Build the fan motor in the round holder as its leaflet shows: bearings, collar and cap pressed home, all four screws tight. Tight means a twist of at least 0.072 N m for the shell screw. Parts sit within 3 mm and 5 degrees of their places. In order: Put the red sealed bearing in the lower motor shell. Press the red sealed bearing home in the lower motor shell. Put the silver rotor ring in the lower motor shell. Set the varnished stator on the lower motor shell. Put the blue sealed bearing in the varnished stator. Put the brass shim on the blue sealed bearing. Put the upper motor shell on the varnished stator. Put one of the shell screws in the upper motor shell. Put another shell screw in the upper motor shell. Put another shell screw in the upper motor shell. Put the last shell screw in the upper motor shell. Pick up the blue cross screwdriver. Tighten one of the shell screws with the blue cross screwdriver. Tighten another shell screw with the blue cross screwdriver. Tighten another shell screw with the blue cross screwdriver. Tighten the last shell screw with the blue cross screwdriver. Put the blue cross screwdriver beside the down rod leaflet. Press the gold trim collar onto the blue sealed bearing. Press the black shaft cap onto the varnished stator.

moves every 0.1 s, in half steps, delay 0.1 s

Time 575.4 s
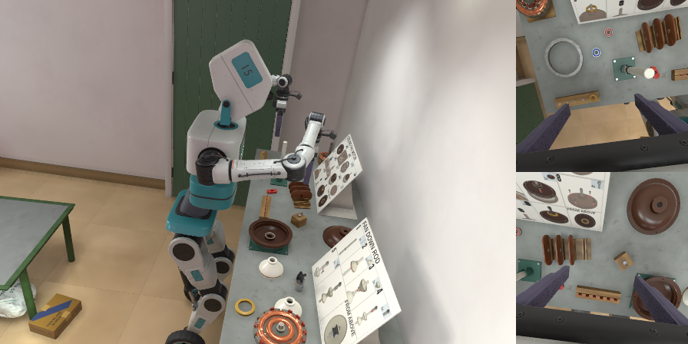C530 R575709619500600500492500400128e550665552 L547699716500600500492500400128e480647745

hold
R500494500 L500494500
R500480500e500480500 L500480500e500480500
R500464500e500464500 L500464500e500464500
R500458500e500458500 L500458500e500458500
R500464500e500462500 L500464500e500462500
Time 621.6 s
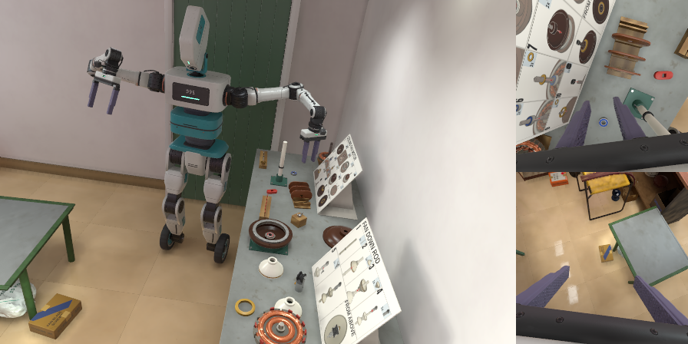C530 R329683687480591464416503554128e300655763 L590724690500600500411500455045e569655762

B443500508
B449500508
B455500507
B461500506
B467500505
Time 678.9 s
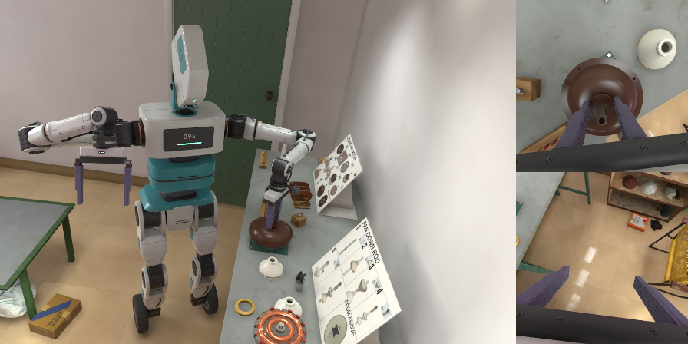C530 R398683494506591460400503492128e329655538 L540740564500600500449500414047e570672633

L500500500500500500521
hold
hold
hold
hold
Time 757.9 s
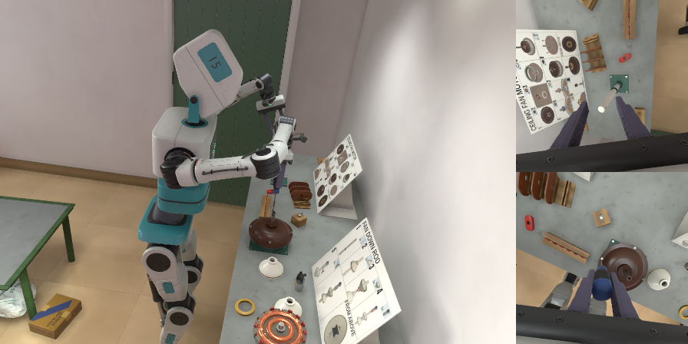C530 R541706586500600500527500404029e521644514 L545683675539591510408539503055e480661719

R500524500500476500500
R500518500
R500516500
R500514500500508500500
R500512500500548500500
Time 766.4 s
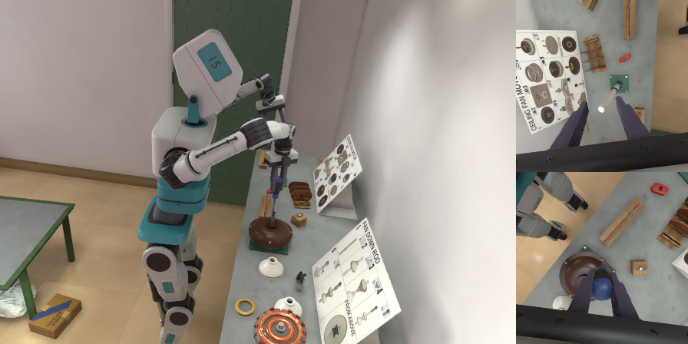C530 R541711586500600500593500537029e511622521 L545683675539591510408539503055e480661719

R498512499500604500500
R500512500502566501500
hold
hold
hold
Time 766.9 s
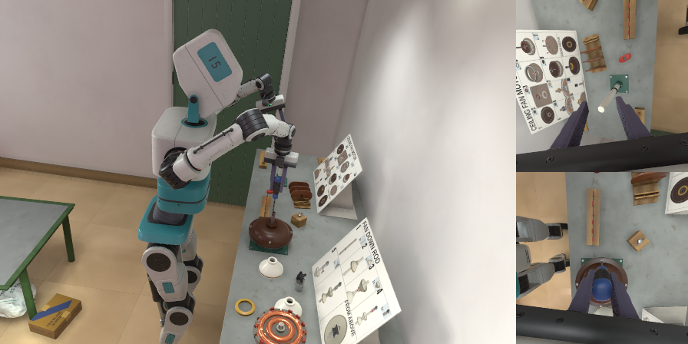C530 R541711586500600500598500479029e507617525 L545683675539591510408539503055e480661719

R500498500
R500488500
R500482500499486502500
R500486500500464500500
R500496500500430500500
R498500499500400500500e517522483
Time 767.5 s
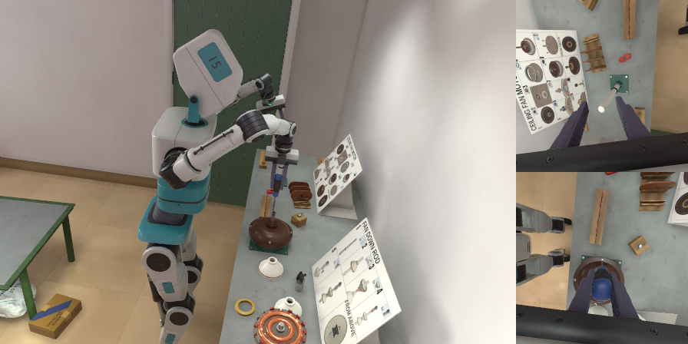C530 R541708586500600500600500498029e507617523 L545683675539591510408539503055e480661719

R498500499500388500500
R500500500500384500500
R500500500500384500500
R501500498500384500500
R501500498500382500500
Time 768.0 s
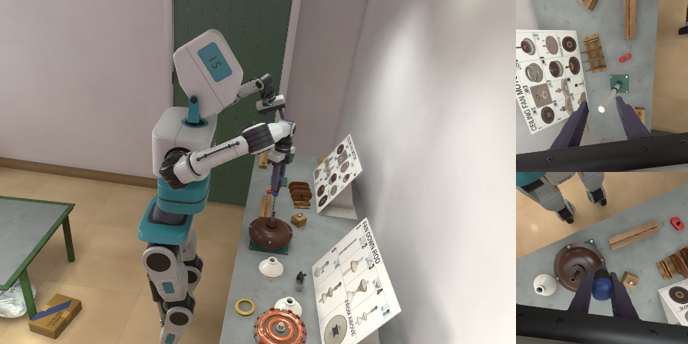C530 R541709586500600500550500587029e513625518 L545683675539591510408539503055e480661719

R500500500500382500500
R502500501500384500500e512524493
R502500501500384500500
R500500500500384500500
R500500500500382500500
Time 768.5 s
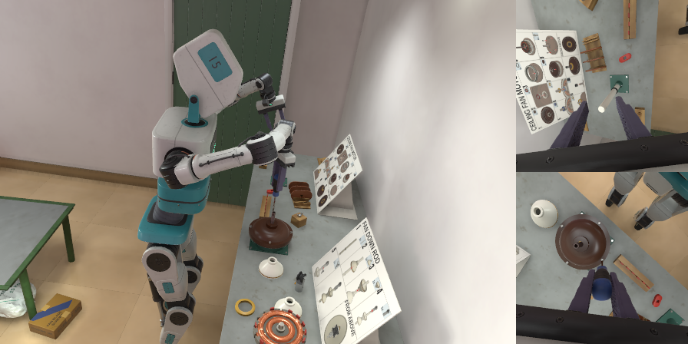C530 R542708586500600500445500583029e517633515 L545683675539591510408539503055e480661719

R500500500499382502500
R500500500499384502500e508520497
R500500500500384500500
R500500500500382500500
R500500500500382500500
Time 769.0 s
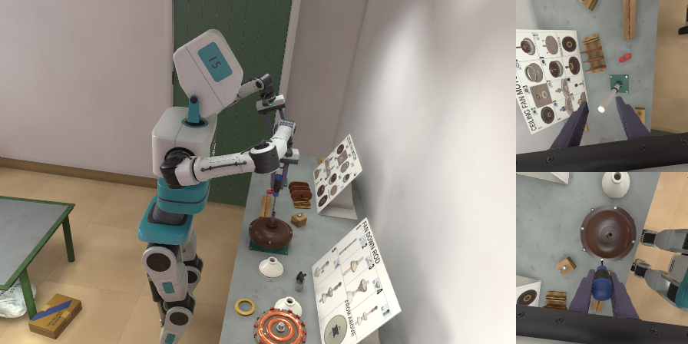C530 R541708586500600500401500488029e520639514 L545683675539591510408539503055e480661719

R502500501500384500500
R500502500499384502500e506518501
R499502502499388502500
R499506502500416500500
R499508502500448500500
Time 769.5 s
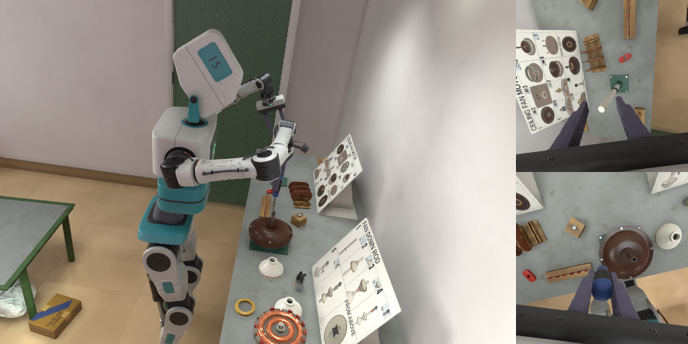C530 R542709586500600500462500407029e522645514 L545683675539591510408539503055e480660719

R500510500500476500500
R500512500
R500514500
R500512500500508500500
R500512500500548500500
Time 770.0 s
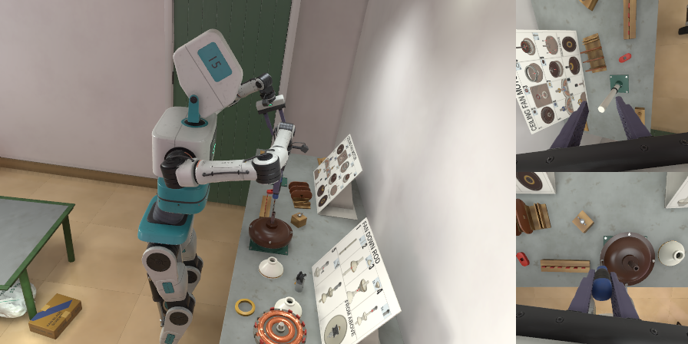C530 R542711586500600500477500403029e522648513 L545683675539591510408539503055e480660719

R501512498500590500500e496488498
R501512498500610500500e495484497
R501512498500614500500e496486500
R501512498500616500500e496486500
R499512497500616500500e494482499
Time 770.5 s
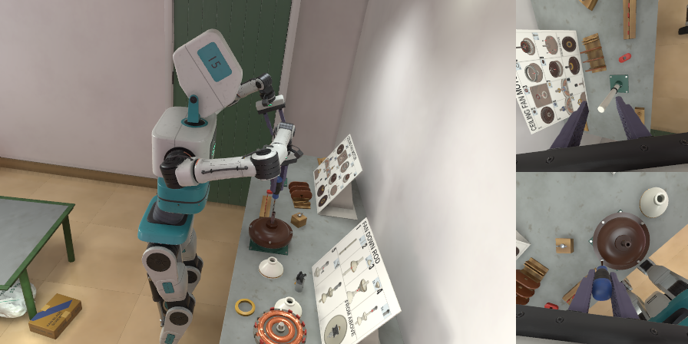C530 R542711586500600500411500454029e521644513 L545683675539591510408539503055e480661719

R498512499500614500500
R498512499500614500500
R500512500499616502500
R500512500499616502500
R498512499500614500500e491478505
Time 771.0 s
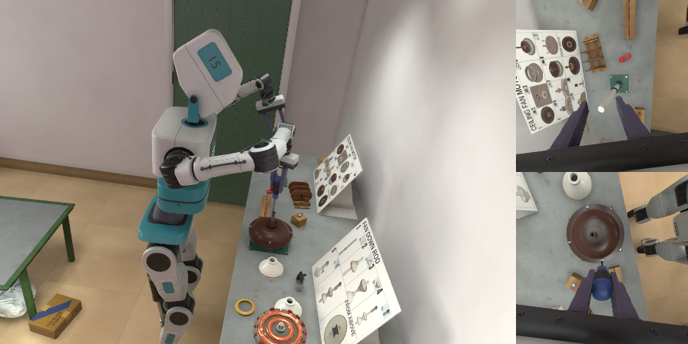C530 R542711586500600500417500556029e519639514 L545683675539591510408539503055e480661719

R498512499500614500500e489474504
R498512499500616500500e490476507
R498512499499616502500e489478508
R498512499499614502500e489478508
R498512499500614500500e489476510
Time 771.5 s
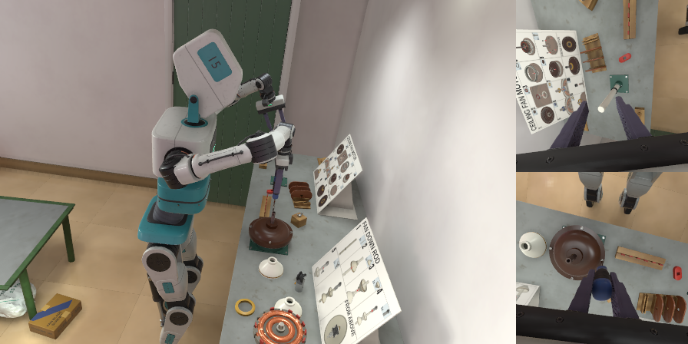C530 R541711586500600500510500600029e516632516 L545683675539591510408539503055e480661719

R497512501500616500500e487474514
R499512502499616502500e486476516
R499512502499614502500e485474517
R500512500502614501500
R498512499500614500500
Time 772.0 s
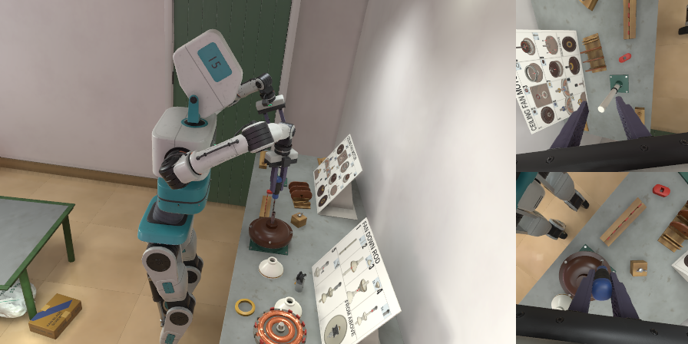C530 R541711586500600500592500540029e512624519 L545683675539591510408539503055e480661719

R499512502500608500500
R499512502499568502500
R500512500501526503500
hold
hold
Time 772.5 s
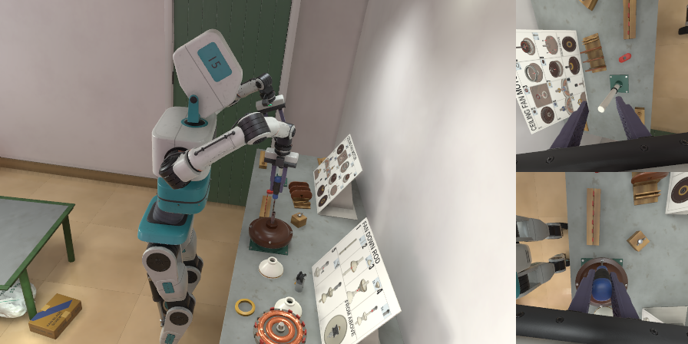C530 R541711586500600500598500478029e509619523 L545683675539591510408539503055e480661719

R498498499500500500500
R497488501500498500500
R500482500499484502500
R500486500500466500500
R500496500500432500500
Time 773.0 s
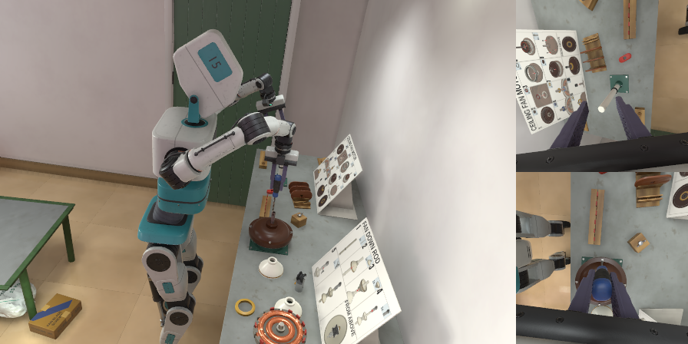C530 R541709586500600500599500487029e509619522 L545683675539591510408539503055e480661719

R500500500500400500500
R500500500500386500500
R500500500500384500500
R500500500500382500500
R501500498500382500500
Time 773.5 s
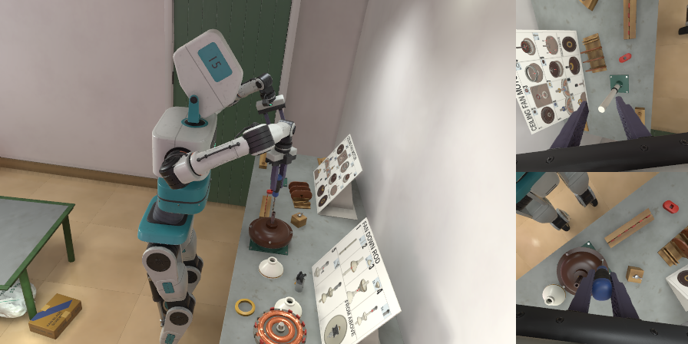C530 R541709586500600500567500574029e513626518 L545683675539591510408539503055e480661719

R501500498500384500500e512524488
R500500500500384500500
R500500500500384500500
R500500500499384502500
R502500501499382502500
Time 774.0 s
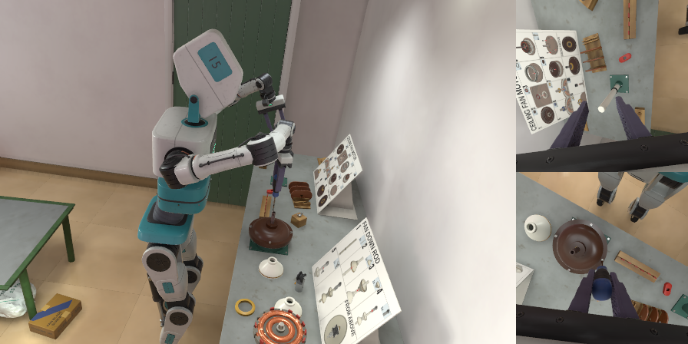C530 R541709585500600500464500593029e517633515 L545683675539591510408539503055e480660719

R502500501502382501500
R500500500502384501500e507518494
R500500500500384500500
R499500502500382500500
R500500500500382500500
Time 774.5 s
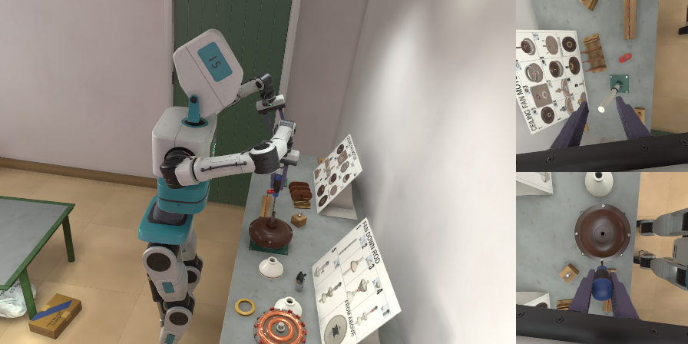C530 R542709586500600500400500509029e520640514 L545683675539591510408539503055e480660719

R500500500500382500500
R500500500500384500500
R499500502500384500500e504516500
R500502500500388500500
R500506500500416500500
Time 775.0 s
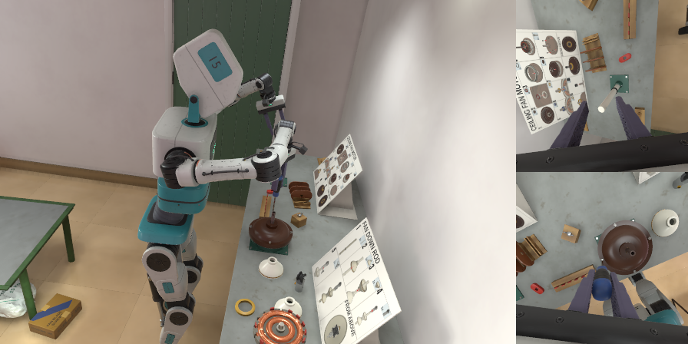C530 R542709586500600500447500415029e522646513 L545683675539591510408539503055e480660719

R500508500498450499500
R500510500498476499500
R500512500
R500514500
R500512500499508502500
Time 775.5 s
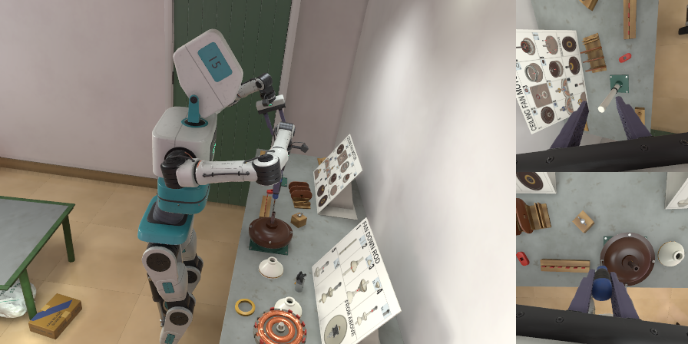C530 R542711586500600500478500402029e523649513 L545683675539591510408539503055e480660719

R500512500499548502500
R500512500500590500500
R499512497500608500500e495482497
R499512497502612501500
R499512497500614500500
